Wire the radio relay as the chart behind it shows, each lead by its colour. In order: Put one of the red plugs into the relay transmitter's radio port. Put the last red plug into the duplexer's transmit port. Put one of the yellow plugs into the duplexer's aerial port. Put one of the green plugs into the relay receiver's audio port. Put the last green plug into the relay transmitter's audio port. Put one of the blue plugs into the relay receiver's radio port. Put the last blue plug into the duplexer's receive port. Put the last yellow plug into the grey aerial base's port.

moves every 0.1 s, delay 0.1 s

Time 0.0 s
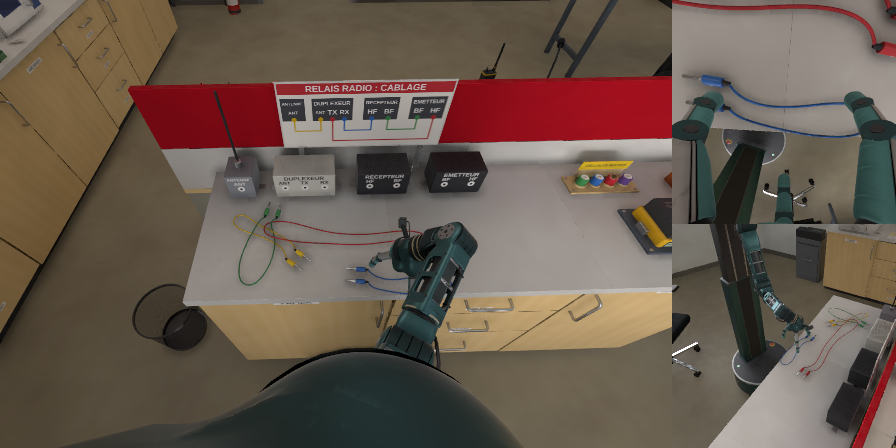C554 R543692353500600507591502460148t500416653i573542653m427542653e524635286 E514554

hold
R500499500502499498500t500506500i495497500m505497500
R499497499505497496500t500512500i490494500m510494500
R499495499510495492500i490494500m510494500
R498493498515492488500t500509500i491495500m509495500
R498491498518491485500t500506500i491495500m509495500
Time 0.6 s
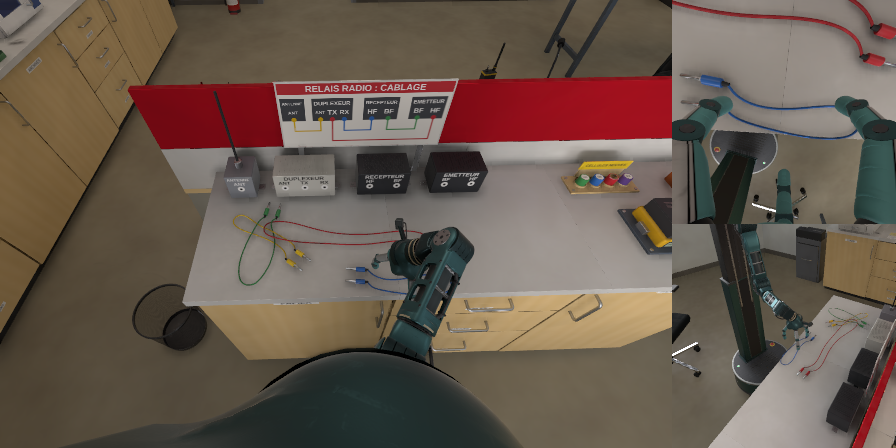C554 R543690353511597521594497466126t500428653i562536653m438536653e519640278 E514554

R499490497519490484500t500505500i491495500m509495500
R499491498519490484500t500505500i491495500m509495500
R499492498519490484500t500507500i491495500m509495500
R499491498519490484500t500508500i490495500m510495500
R500491498519490484500t500508500i490494500m510494500
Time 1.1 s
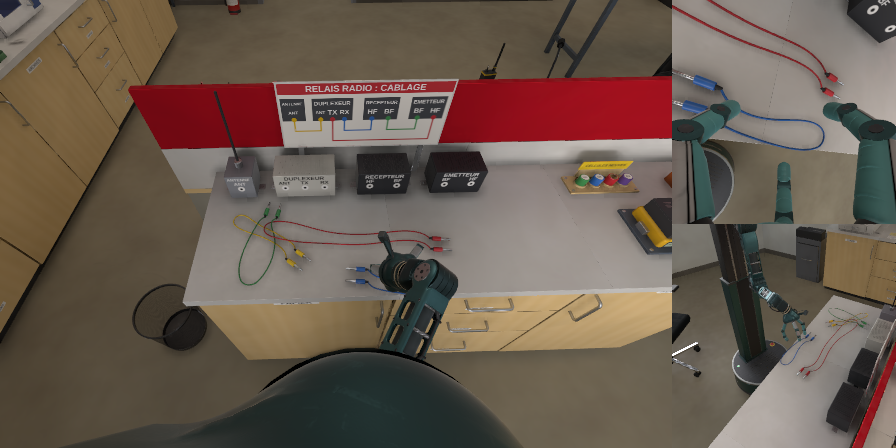C554 R543685353530577556595478480100t500438653i549528653m451528653e509646261 E514554

R500491499519490484500t500508500i490494500m510494500
R500492498519490484500t500508500i490494500m510494500
R500493498518491485500t500508500i490494500m510494500
R500494499515492487500t500508500i489494500m511494500
R500495500511494490500t500511500i489494500m511494500
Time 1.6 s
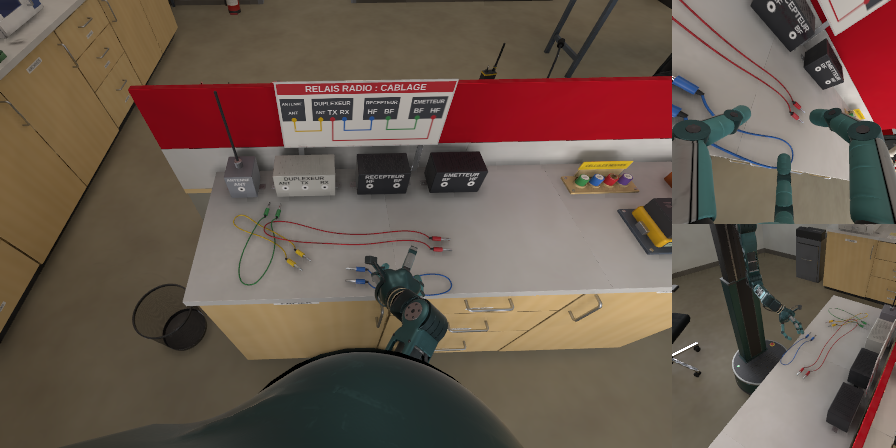C554 R543680353535545582589458485069t500450653i534520653m466520653e501647248 E514554

R500497500507496494500t500512500i489494500m511494500
R500499500504498497500t500512500i489493500m511493500
R500500500t500513499i490494499m510494499
Rt500513499i494497499m506497499
Rt500513500i496498500m504498500
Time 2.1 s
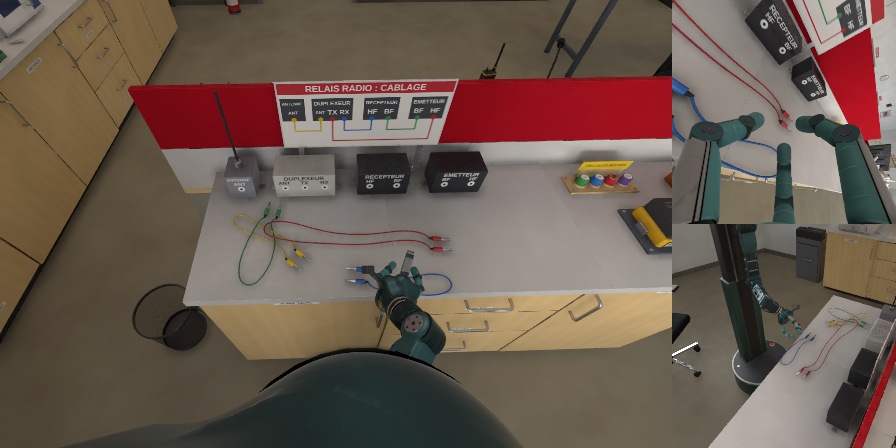C554 R543678353534537586587453485034t500469652i519511652m481511652e500647247 E514554

Rt500507500i498499499m502499499
Rt500509496i484491493m516491493
Rt500502500i499500500m501500500
Rt500507498i493496497m507496497 B505500500
Rt500516494i485491490m515491490 B518500500
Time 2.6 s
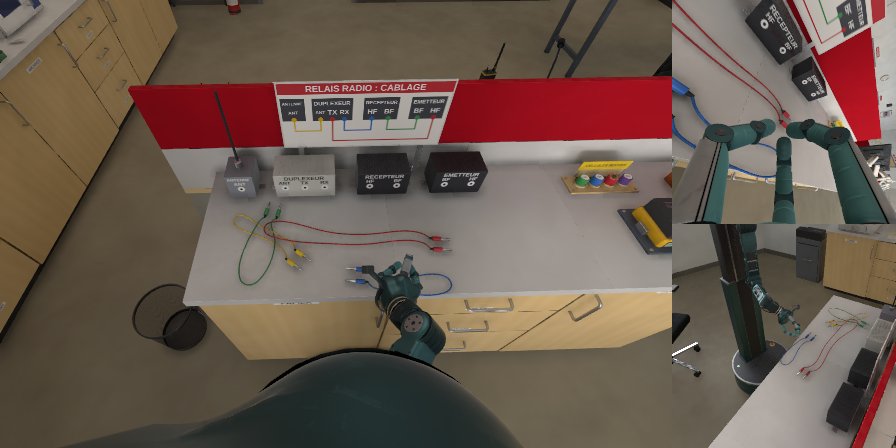C554 R543678353534537586587453485016t500479651i513507650m487507650e500647247 E514554

Rt500500501i505503502m495503502 B532500500
B537500500
B530500500
B515500500
B504500496
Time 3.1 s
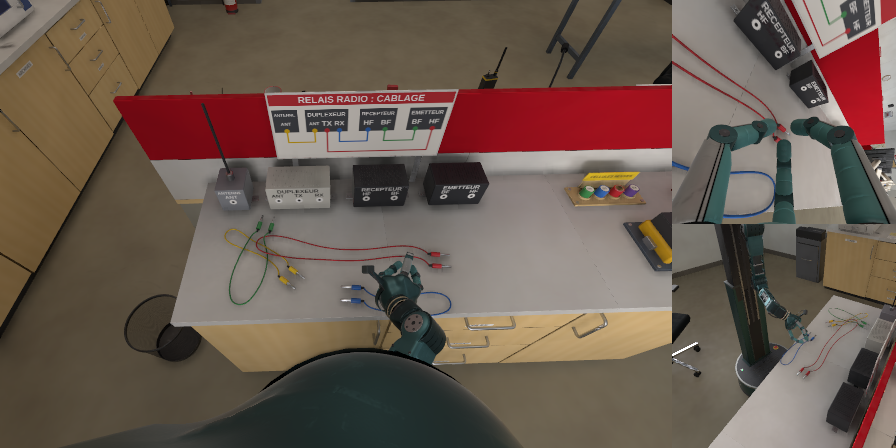C555 R542680351534538586587454486023t500480652i517510652m483510652e499647243 E514554

B501500489
B504500480
B507500472
R503504507 B510500464
B513500456
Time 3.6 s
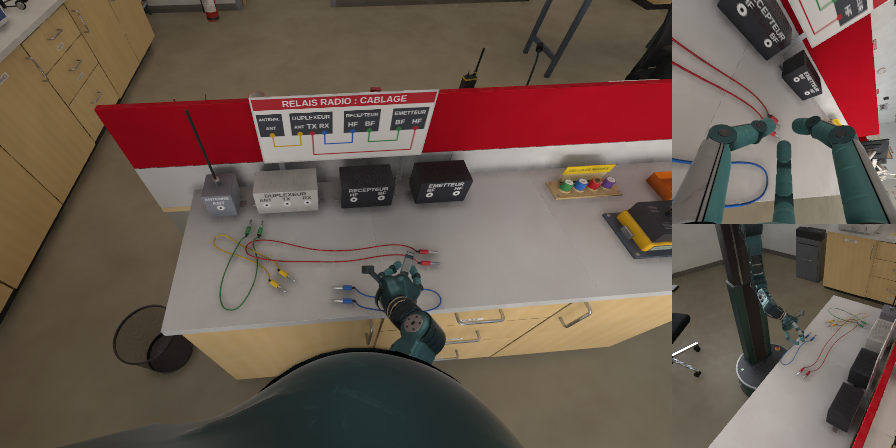C554 R543678353534537586587453485024t500480652i517510652m483510652e500647247 E515554

B515499449
B516499443
B518499438
R501500500 B519499433
B521499428
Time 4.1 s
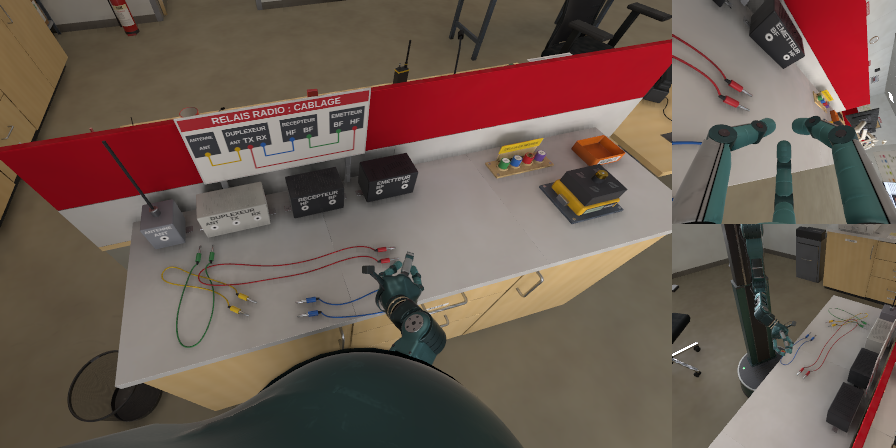C554 R543678353534537586587453485024t500480652i517510652m483510652e500647248 E514554

R501501502 B522498423
B523498420
B524498418
B524498417
B524498416
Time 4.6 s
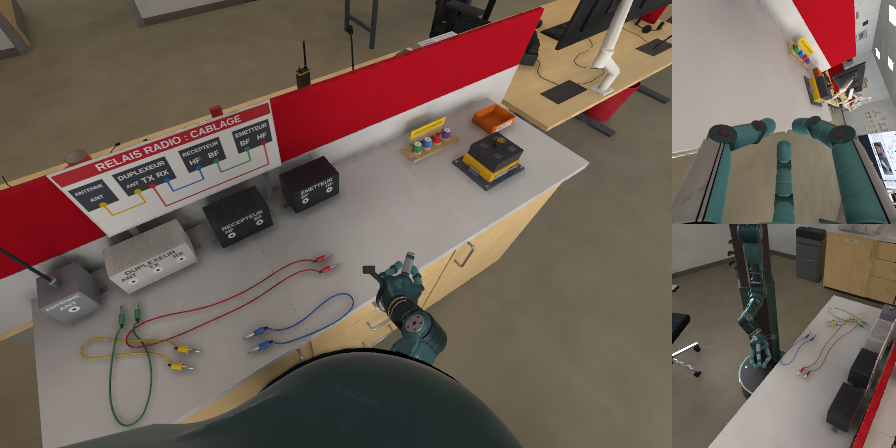C554 R543678353534537586587453485024t500480652i517510652m483510652e500647247 E514554

B524498416
B524498417
B523498418
B523498420
B522498425
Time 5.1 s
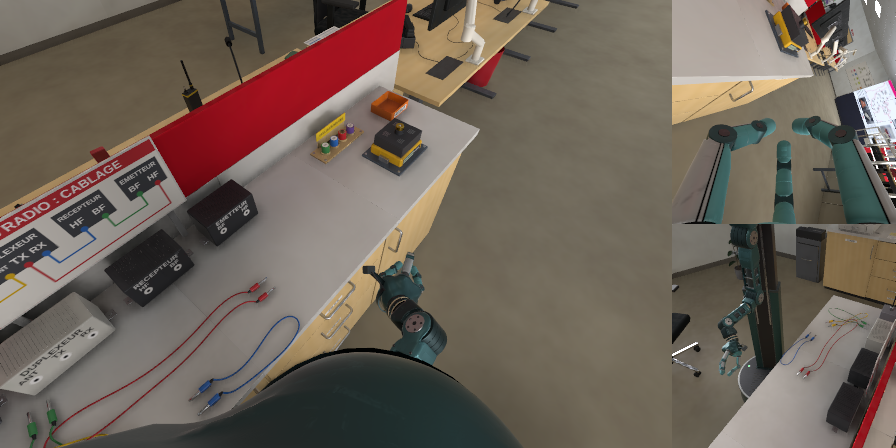C554 R543679353534537586587453486024t500480652i517510652m483510652e500647247 E514554

B521498429
B519498433
B518498437
B516499444
B514499451
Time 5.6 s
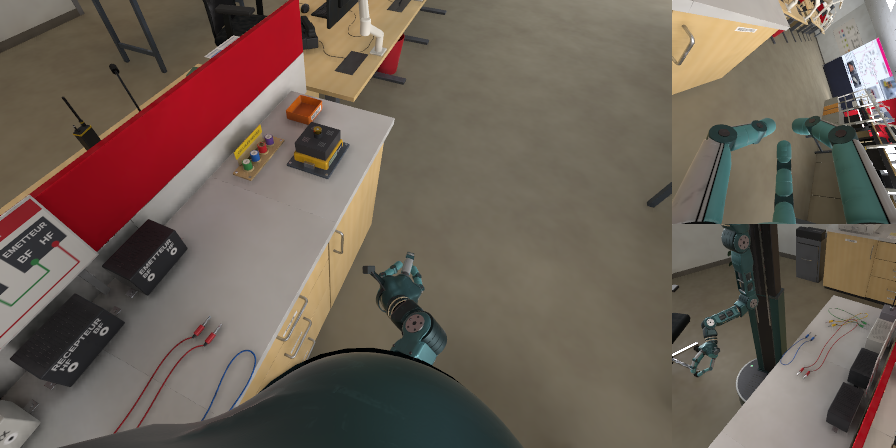C554 R543679353534538586587453486024t500480652i517510652m483510652e500647247 E514554

B513499456
B511499463
R499500500 B508499471
B505499479
B503499487
